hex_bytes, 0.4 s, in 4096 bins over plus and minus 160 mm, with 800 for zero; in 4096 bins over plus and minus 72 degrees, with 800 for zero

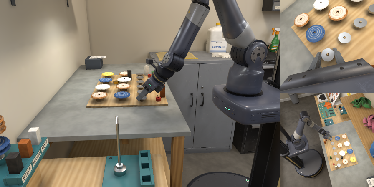R 1 369 939, -57 76 31, 47 -1 88, 41. Base. Camera 1302, -1 36 93, 100 2 0

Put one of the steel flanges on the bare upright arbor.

9387566168117FF7EBB67800800800
